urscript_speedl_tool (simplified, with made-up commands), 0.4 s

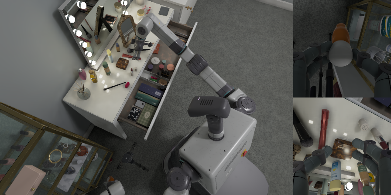R -61 857 661, -26 97 -2, 5 0 -100, 33, tips 0 -26 145, 12 25 147, -12 25 147. L -211 1209 -137, -30 95 2, -92 -29 27, 28, tips 0 22 145, 12 -23 147, -12 -23 146. Camera 1727, 2 92 38, 100 -2 0

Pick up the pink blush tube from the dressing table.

right: speedl(in_tool([0.028, -0.089, 0.050, 0.10, 0.06, 0.45]), a=5)
right: rq_move(188)
right: set_thumb([0.000, 0.000, 0.000])
right: set_index([0.000, 0.000, 0.000])
right: set_middle([0.000, 0.000, 0.000])
left: speedl(in_tool([0.021, 0.099, -0.191, -0.05, 0.06, -0.45]), a=5)
left: rq_move(228)
left: set_thumb([0.000, 0.000, 0.000])
left: set_index([0.000, 0.000, 0.000])
left: set_middle([0.000, 0.000, 0.000])
